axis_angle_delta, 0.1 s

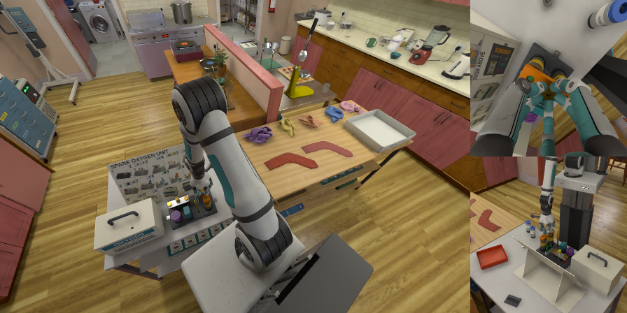R 474 -13 170, -1 0 -100, -81 58 0, 19, tips 0 -17 147, 17 -5 146, 10 15 146, -10 14 147, -17 -6 146. Base. Camera 3 139 1018, 50 -40 -77, -62 -79 0

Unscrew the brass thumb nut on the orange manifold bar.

position: 0.0 0.0 0.0; rotation: 0.01 -0.01 1.00 19.7; gripper: 0.4; thumb: 0.0 0.8 -0.4; index: -1.0 0.4 -0.6; middle: -0.6 -1.1 -0.6; ring: 0.7 -1.0 -0.7; little: 1.1 0.4 -0.6
base: 0.0 0.0 0.0
